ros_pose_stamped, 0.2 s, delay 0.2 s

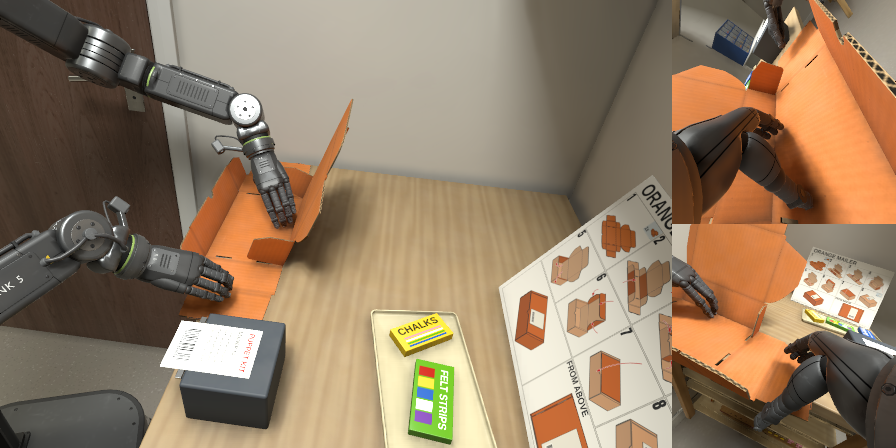R 423 -54 884, 26 37 -89, 94 -32 14, 81, tips 13 -10 103, 18 89 104, 3 89 105, -10 90 102, -23 86 87. L 568 152 865, 25 -5 -97, -9 99 -7, 81, tips 11 12 102, 18 -89 104, 4 -90 105, -10 -90 102, -23 -86 87. Base. Camera 482 -645 1442, 21 77 -60, 97 -21 7
right_pose: {position: {x: 0.4232, y: -0.0544, z: 0.8839}, orientation: {x: -0.782, y: -0.579, z: -0.221, w: 0.072}}
right_gripper: {position: 0.0806}
right_thumb: {thumb_x: 0.0131, thumb_y: -0.0104, thumb_z: 0.1033}
right_index: {index_x: 0.0180, index_y: 0.0892, index_z: 0.1042}
right_middle: {middle_x: 0.0032, middle_y: 0.0892, middle_z: 0.1055}
right_ring: {ring_x: -0.0105, ring_y: 0.0904, ring_z: 0.1024}
right_little: {little_x: -0.0229, little_y: 0.0859, little_z: 0.0868}
left_pose: {position: {x: 0.5682, y: 0.1518, z: 0.8646}, orientation: {x: -0.049, y: 0.990, z: -0.031, w: 0.125}}
left_gripper: {position: 0.0806}
left_thumb: {thumb_x: 0.0115, thumb_y: 0.0118, thumb_z: 0.1020}
left_index: {index_x: 0.0178, index_y: -0.0888, index_z: 0.1041}
left_middle: {middle_x: 0.0035, middle_y: -0.0899, middle_z: 0.1051}
left_ring: {ring_x: -0.0104, ring_y: -0.0902, ring_z: 0.1023}
left_little: {little_x: -0.0229, little_y: -0.0859, little_z: 0.0868}
base: {forward: 0.0000, left: 0.0000, turn_left: 0.000}

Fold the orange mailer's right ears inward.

right_pose: {position: {x: 0.4407, y: -0.0207, z: 0.8838}, orientation: {x: -0.752, y: -0.589, z: -0.293, w: 0.027}}
right_thumb: {thumb_x: 0.0132, thumb_y: -0.0104, thumb_z: 0.1034}
right_index: {index_x: 0.0179, index_y: 0.0894, index_z: 0.1045}
right_middle: {middle_x: 0.0032, middle_y: 0.0893, middle_z: 0.1054}
right_ring: {ring_x: -0.0104, ring_y: 0.0896, ring_z: 0.1024}
right_little: {little_x: -0.0234, little_y: 0.0879, little_z: 0.0853}
left_pose: {position: {x: 0.5674, y: 0.1530, z: 0.8554}, orientation: {x: -0.049, y: 0.990, z: -0.049, w: 0.122}}
left_gripper: {position: 0.0725}
left_thumb: {thumb_x: 0.0167, thumb_y: 0.0050, thumb_z: 0.1038}
left_index: {index_x: 0.0178, index_y: -0.0889, index_z: 0.1041}
left_middle: {middle_x: 0.0036, middle_y: -0.0892, middle_z: 0.1048}
left_ring: {ring_x: -0.0105, ring_y: -0.0903, ring_z: 0.1023}
left_little: {little_x: -0.0240, little_y: -0.0885, little_z: 0.0847}
base: {forward: 0.0001, left: -0.0001, turn_left: 0.000}
